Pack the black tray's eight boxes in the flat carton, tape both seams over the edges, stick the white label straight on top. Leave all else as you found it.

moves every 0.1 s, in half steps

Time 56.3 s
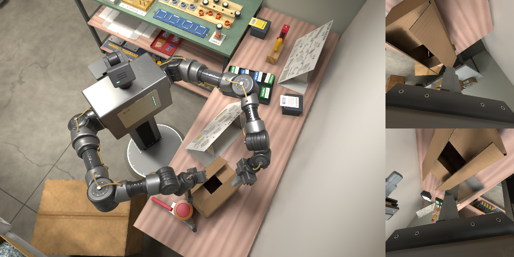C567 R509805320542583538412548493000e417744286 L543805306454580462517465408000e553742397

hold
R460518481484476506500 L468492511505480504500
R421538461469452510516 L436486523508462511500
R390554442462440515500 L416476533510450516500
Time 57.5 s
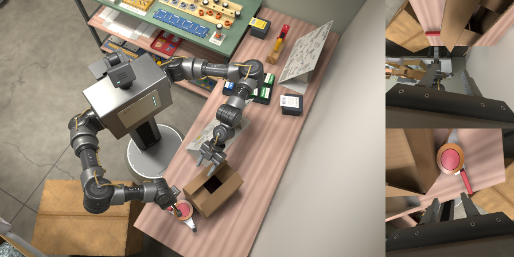C567 R469837298500599517434513426052e413742285 L509794321461573444575490434057e563744416

R455624470491472515500e531584490 L411474533502474528500
R462628473493474514500e529606489 L413476534501474527500
R466620478494476513500e520608490 L418478532499478526500
R477580487496484509500e518566500 L445484523498486519500
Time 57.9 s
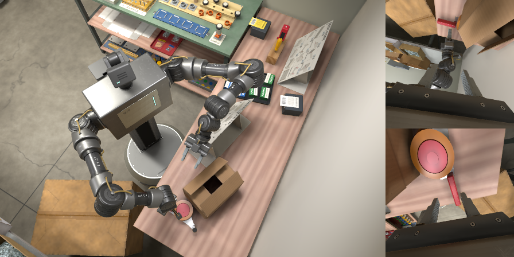C567 R460864291486599510449502414052e418759283 L491789328459566437586506450057e563743416

R489536495e510526502 L473492511
Re502502501 L496498505501498503500
hold
hold
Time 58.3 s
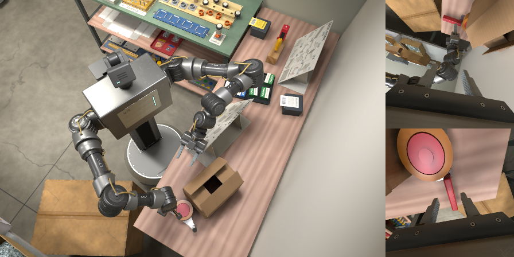C567 R458868291484598508452500412052e419763283 L487788329458564435587509452057e562743416

hold
hold
R499530497500500500491
R497558496500500500490e501558494
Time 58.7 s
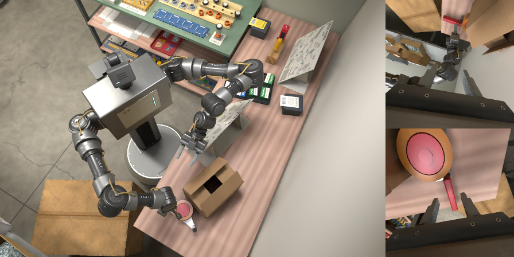C567 R458869291485598508452500412046e419764283 L487788329458564435587509452057e562743416

R496576498e503574499
R498568499
R498562499
R500556500498498499482
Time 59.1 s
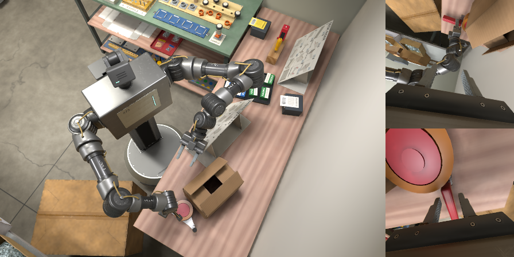C567 R458883290484598509452500412042e420776284 L487788329458564436587509452057e563742416

R499536502
R499518502500500500472
hold
hold
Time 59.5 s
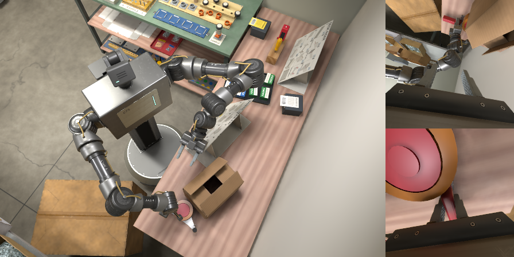C567 R458887290484598508452500412022e421780284 L487788330458564435587509452057e563742416

L501500498
hold
hold
R498498499
R500476500
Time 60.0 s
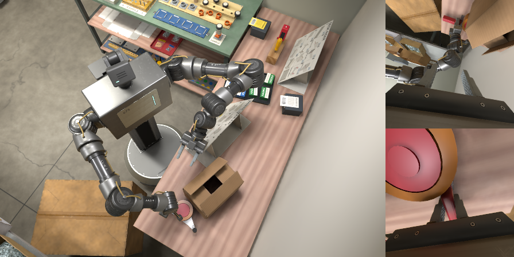C567 R458887290484598508452500412022e421780284 L487788329458564435587509452057e563742416

R500450500501502498500 L500498500500498500500
R501420498500510496500 L499496502503498499500
R495402497501524494500 L499496506503498499500
R490390498502540492500 L499498506503498499500
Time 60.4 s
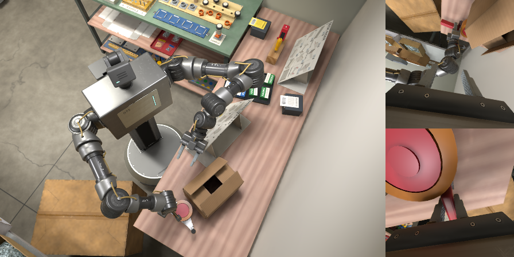C567 R458878290485598509449500414022e417771282 L488788329459565436588510453057e562741415

R486388496504550491500 L501502507
R489390495506554492500e426436474 L502502505503498499500
R491392496508556493500 L504502506
R496394500507556494500 L504500506
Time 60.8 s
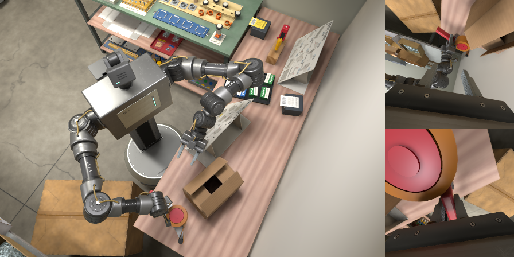C567 R455855289495599516421506439022e404760277 L488788330460566436589510455057e562741416

R496398503509556495500 L504500506
R502404505511556496500
R506412507512556497500 L501502503
R511416510513556500500
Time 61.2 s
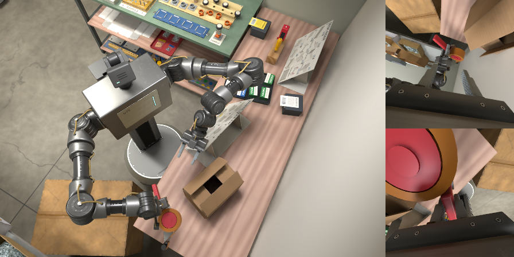C567 R455837290504597523405510472022e393753275 L488788331460566436589510455057e562741417

R516420512513554500500e471472500 L499500497
R521426517514554502500e482466505 L497500496498502499500
R526434521516552503500e488464507 L495498496
R530440525519554507500e499478506 L496498498497502501500
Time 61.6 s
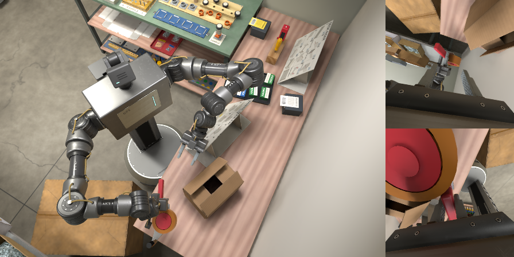C567 R459823293512594531401510509022e389747275 L488788330460566436588509454057e562742416

R538446531520552509500e509490504 L495498497
R547452540520550514500e528496507 L495500496497502501500
R553460547518546517500e543496512 L493504492497502501500
R545468545512532517500e546488515 L489514481497502501500
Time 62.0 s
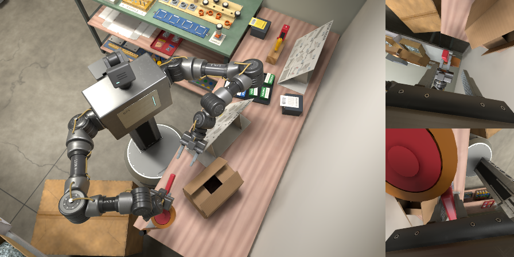C567 R466815299516591538408500538022e393746277 L487788329459565436588509453057e562743416

R532478540507516514500e546480520 L480528468497502501497
R516486523e531480514 L469544452
R506494507498500504500e514486509 L460556444
L458558438500498500489
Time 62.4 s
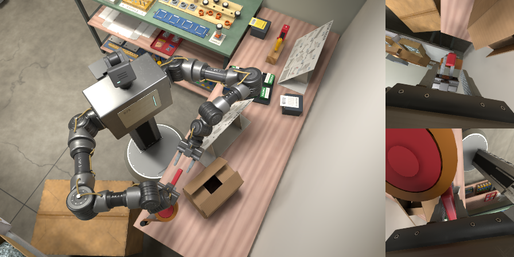C567 R472812305513590542413490548022e399744279 L483794323458564436587509452054e560747405

L461556442500498500486
L468548452
R499498502 L474540461
L481528474
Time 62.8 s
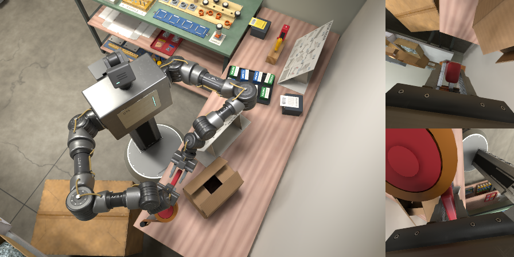C567 R471812305513590541412491548022e399743279 L476805312458564435587509452040e555754393

R499498502497500501500 L487518481500500500460
L494510490
hold
hold
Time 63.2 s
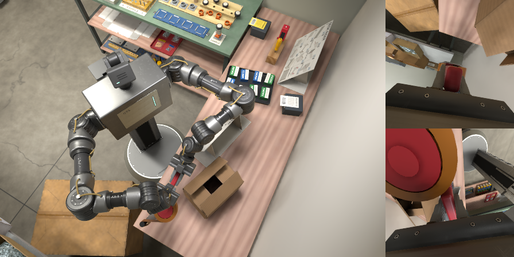C567 R471812305512590541413490548022e399744279 L474808309458564435587509452022e553756391

hold
hold
L497500501
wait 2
R501496503500500500525
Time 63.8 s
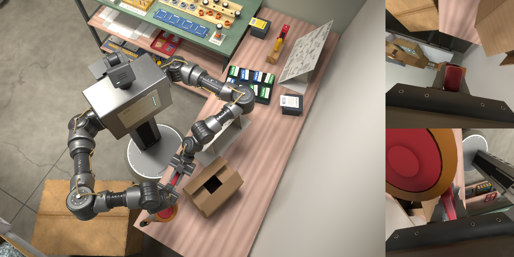C567 R471812305512590541413490547022e399743279 L474808309458564435588509453022e553756391

hold
hold
R500498500
hold
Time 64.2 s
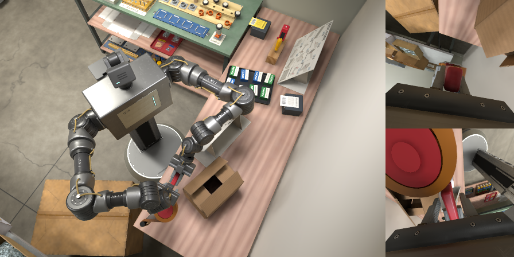C567 R471812305513590541413491547047e399743279 L474808309459565437588510453022e553756390

hold
hold
hold
R498486495
R494462484
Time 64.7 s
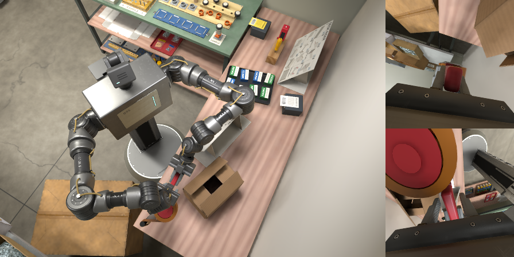C567 R471810304512590541413490548047e399743279 L474808309458565436588510453022e553756390

R492436474497498496500e485442517 L505494498496502498500e502494505
R493420472495492491500e478430523 L514492493496506494500e504488506
R498420477491478478500e469436519 L536480479496514485500e500474509
R507430490484462464500 L564468464496522471500
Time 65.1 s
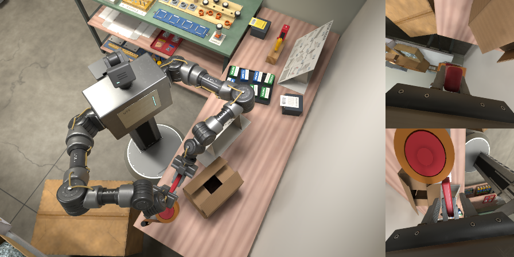C567 R470797299517591539408500540047e396732283 L478806307459568439585504447022e552753390

R513444500478452452500 L583452446494528462500
R518450504476446447500 L586446443490530455500
R518452509475446446500 L577442445487532456500
R519456511470446446500 L567442452487534456500
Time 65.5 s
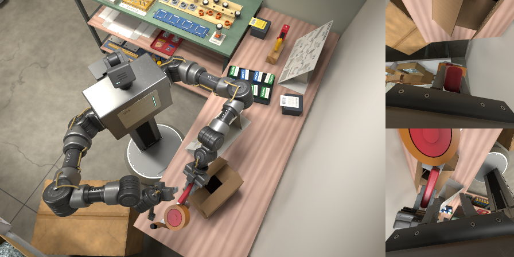C567 R473788300533588533406531509047e386729282 L492798298466576444572483432022e548742390

R523460517467446447500 L560446457487534456500e458438485
R526466521465446448500 L556448460487534456500e454438485
R529472523461448451500 L551450462488534459500
R532480526459450450500 L545450466490536460500
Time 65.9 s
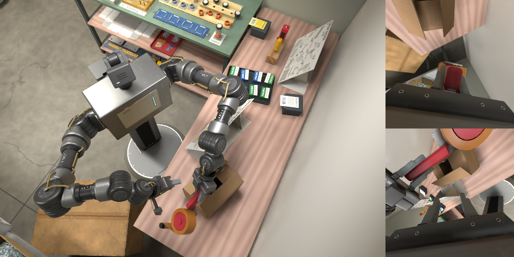C567 R479781304553581527429559462047e379729281 L503788289476582448542460418022e539730386

R534488531457452451500 L539450470490536460500
R538496536454454452500 L532450473490538460500
R540504541451456455538 L528452478492538461500
R549518545448456456500 L525454481492538461500
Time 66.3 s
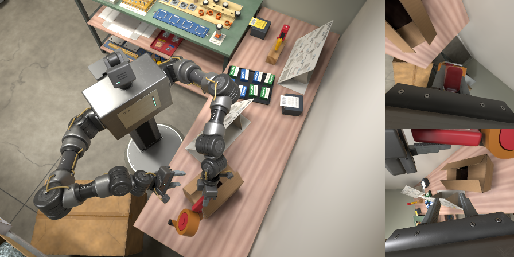C567 R486781310568570522464558427047e378732280 L510779284486585450508451413022e529722383

R556532551445460457540 L522456482495538460500
R561546553446464459540 L519456483494538462500
R564558552448468465537 L516456485496540463500
R566570549452472471500 L513458491496540463500
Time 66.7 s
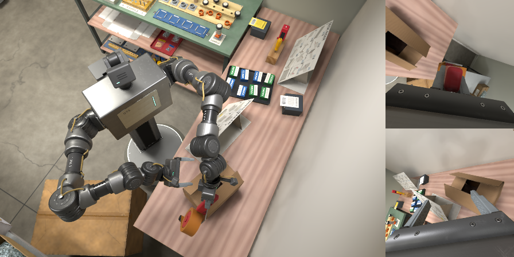C567 R498790319579559517496533406104e387739278 L513772281495587451473452417022e518715381

R570578544456476475500e586558501 L510458494498540462500
R570582535463480480500 L507458494498538462500
R570584524467484485500 L503460495500538462500
R573586514471488491500 L500462496500538462500
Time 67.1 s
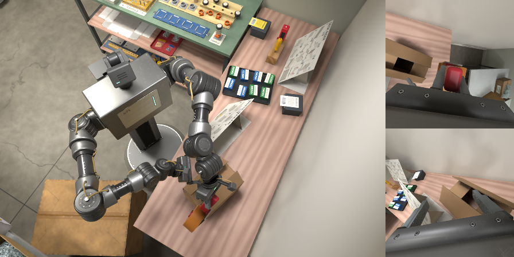C567 R512805325584553514511509401105e403751278 L514765280505587452441464428022e509710379

R584580500478490494504 L500468496501532470500
R601566483486494498500e576554527 L501476498499522479500e485494495
R598556475492498498496e567550527 L502488501
R577556477e553548523 L502494501
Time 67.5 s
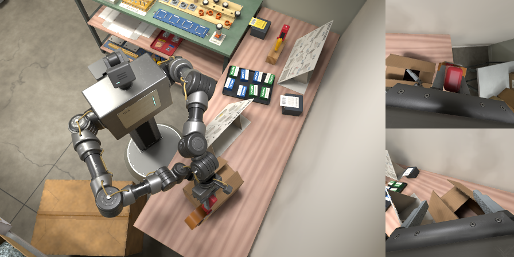C567 R529818322584552512515499401109e417762282 L514761279510586451428472436022e504709379

R544564486500500500479e529548514 L502496501499500502500
R517570492
R502574496501500498482 L490500502500502500500
R499576497500502500500 L486502502
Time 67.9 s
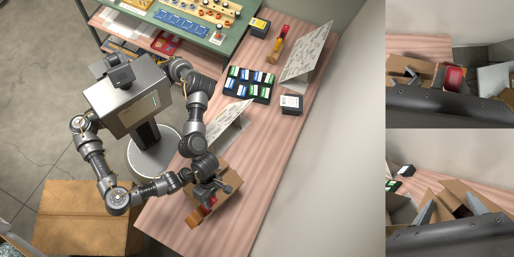C567 R533830321585551512515499401076e421771284 L514761279510587451428473436022e504709379

R502568501500510504504 L472518507501500498500
R505548503501526512500 L451538510504500495500
R505530509503538517510 L428556512508500493500
R503518512503546521500 L411570515509502491500
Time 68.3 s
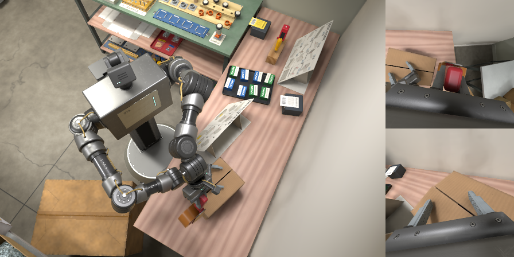C567 R534837322582557500499501400086e426776287 L504770281514588454427478436022e501709378

R501516512502548523506 L417578516508500493500
R504514511501550522500 L439590518507500494500
R506516507501540525500 L471598515505500498500e500524476
R505520503504526529500 L496606514e519530478
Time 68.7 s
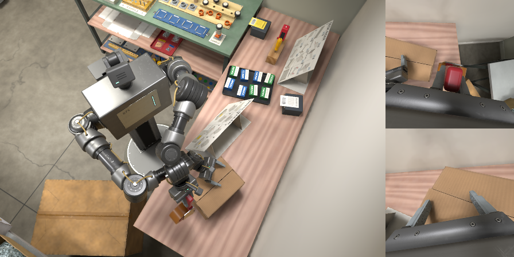C567 R534839324571567479472500404092e438773297 L493787284518589458426484435022e497712374

R503518499505514527500 L506588510e524528482
R501516498 L506548505e519518489
R501510498503504508500
hold
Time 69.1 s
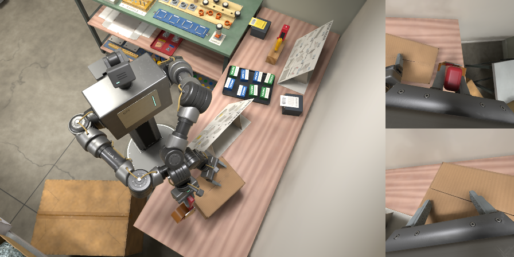C567 R535840324564574479468500405092e443772302 L494796285518589458426484435022e501716371

hold
hold
L514498507502500496500e504502500
L526498515504502491500e511504501
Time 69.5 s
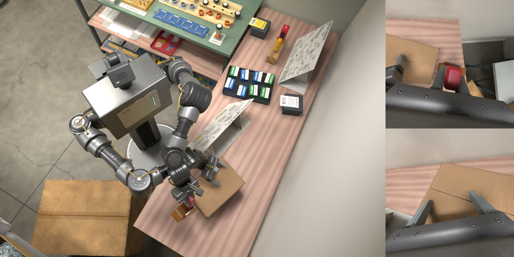C567 R534840325564574479468500405092e443772302 L495796286519589459426486435022e501716372

L531498519504502491500e511500501
L524496516505502494500e507498503
L518496513
L515494511
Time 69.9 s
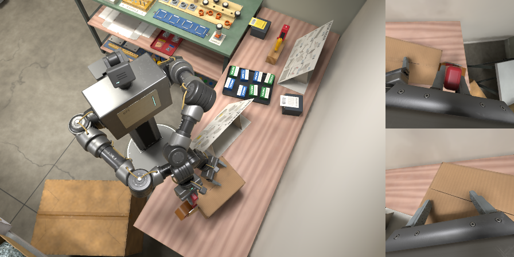C567 R535840325564574479468500405092e443772302 L498795287519589459424486436022e505716373

L513484510505498494500
L515470511503498495500
L517462515502498496500
L517460515502498496500
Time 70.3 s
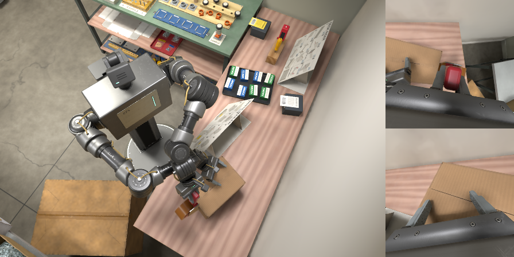C567 R535840325564574479468501405092e443772302 L499790289517589457425484436022e507714376

L519460516502498496500
L521460517501498498500
L526466521500498500500
L532474526499500502500
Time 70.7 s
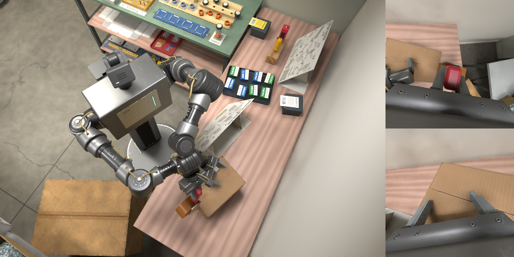C567 R535840325565573479468501405092e443772302 L502783291514588454426478436022e511711381

L538486531496500503500
L541496535498500504500
L546502539500498500500
L549504541e521488530
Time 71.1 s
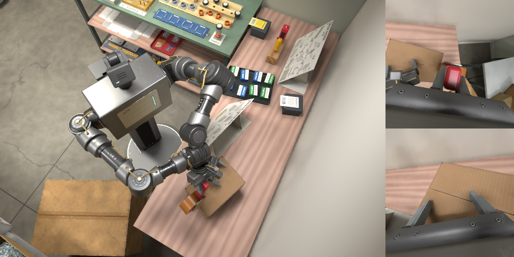C567 R535840325564574479468500405092e443772302 L509781297510586450427472438022e522710389

L550508544e517488530
R498506495 L546510539e523492531
R503492495 L541510535e525498527
R501478494500504504474 L536510528e517498519
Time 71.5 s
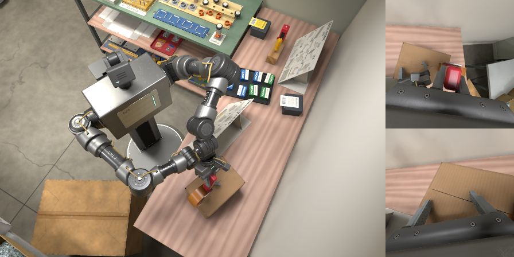C567 R535840325564574479468500405092e443771302 L516781303511586451427474437022e527708396

R469472496503506508500 L525510518
R427476501505506513460 L516510514
R395484503507504519460 L512510512504500497500
R392488504506504520464 L512510512
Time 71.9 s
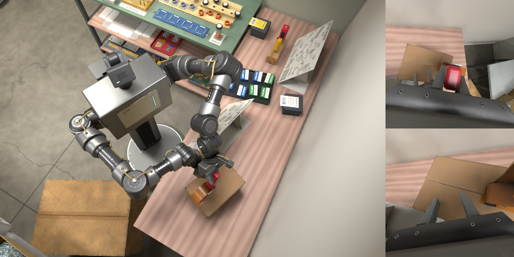C567 R524835325558579479465500406051e440766299 L520781306511586451427474437022e530708399

R414494499505504518500 L524514520501500503500
R445498494504502511492 L535518530497500507500
R473502492 L546522539493500510500
R489504490 L551524542493500510500
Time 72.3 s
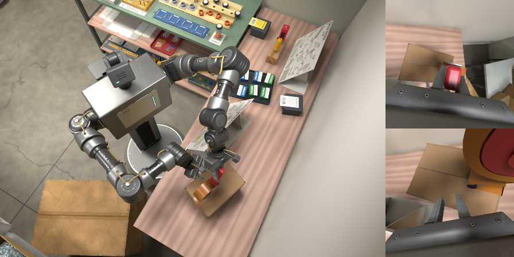C567 R511834325552583480464500407028e436764295 L526782311506584446429466439022e538710406

R497504488 L552526544493500510500
R498504486 L550526544494500508500e548526558
R498504486501502503497 L550526544494500508500
R497504488 L550526544495500506500
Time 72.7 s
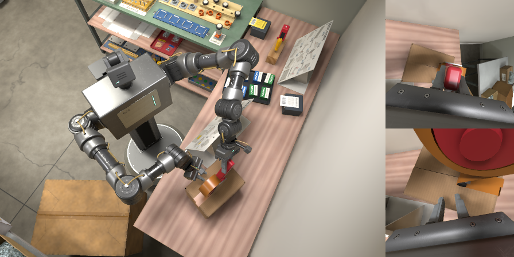C567 R511835322551584480464500407025e434764294 L535784319498579439433454442022e549716419

R497504488500500500500 L550526544495500506500
R499504488 L550526544495500506500
R498506490 L550524544497500507500
R500506491 L550524544497500507500
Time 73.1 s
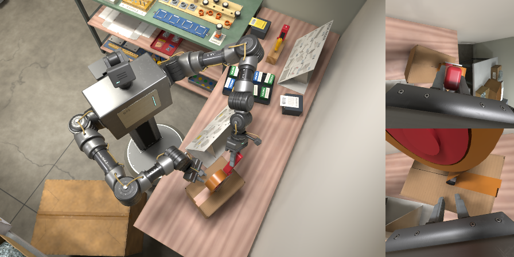C567 R510836320551584480464500407025e433765293 L544786327491574434437444446022e558725433

R499506493 L553522547497500505500
R501506494 L554522550496500505500
R500508496e498498499 L558522551498500504500e520542556
R500510496 L558522551499500502500e516542554
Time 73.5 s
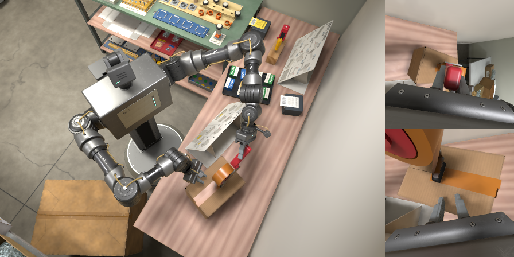C567 R510837320551584480464500407025e432765292 L553788334487570430440438449022e564734446

R502510496 L558522551499500502500
R502510496 L558522551499500502500
R501510498 L558522550499500502500
R501510498 L558522550500500500500
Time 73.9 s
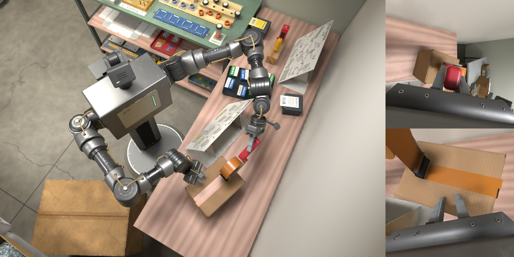C567 R510839319551584480464500407025e432766292 L565791344482566427444432453022e566743457

R501510498 L558522551500498500500
R501510498 L558522551500498500500
R503510499 L557522549501500503500
R503508499 L554524545499500502500
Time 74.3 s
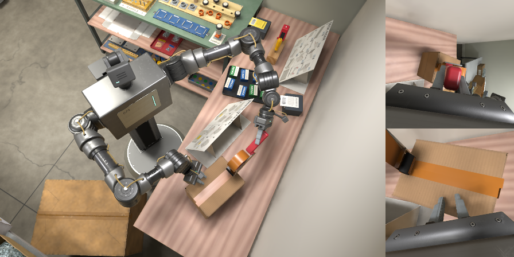C567 R510840319551583480464500407025e432767292 L575793354479562424448428455022e566749466

L546526537498500504500
L540528532496498505500
L533532524496500505500
L526536521496500503500
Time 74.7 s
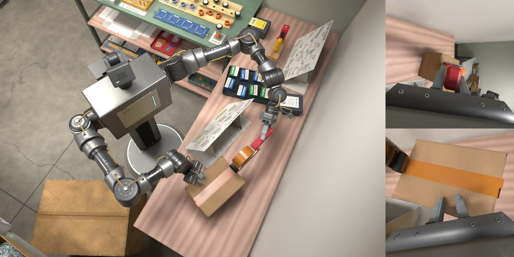C567 R510840319552583480464500407025e432767292 L582797359475555420453422460022e566755471

L523538517498500504500
L518540513498500504500
L509532504495500506500
L504522500490500511500
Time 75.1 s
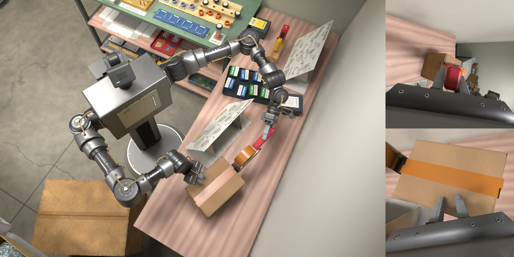C567 R511840319552583480464500407025e432767292 L585804362475554420454420461022e566759473

L498520499490500511500
L492520494490500511500
L491524491
L487526490
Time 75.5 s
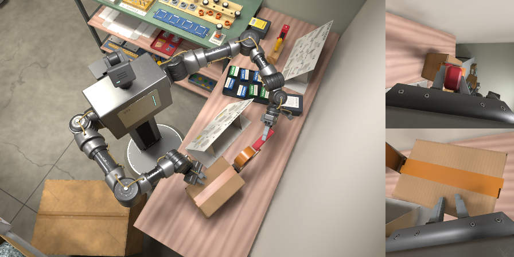C567 R511840319551583480464500407025e432767292 L585808362474552419456419462022e566761473

L480514482498502504500
L467496471504502495500
L455470459511502485500
L447458453517502482500
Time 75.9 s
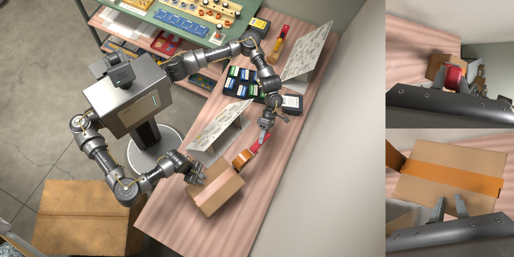C567 R511840319551583480464500407025e432767292 L581809359479560423449426456022e567759470

L442448449518502480500
L445450452517502482500
L461464466509502491500
L478480481502502501500
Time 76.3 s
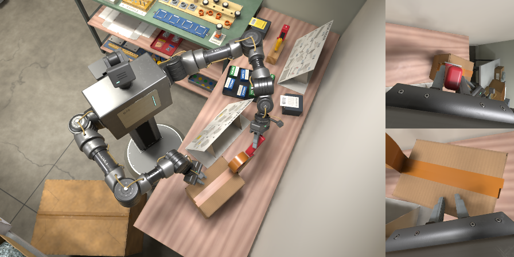C567 R511840319551583480464500407025e432767292 L573801352491573433437444447023e567747460

hold
hold
hold
R502488501 L510488511494500508500
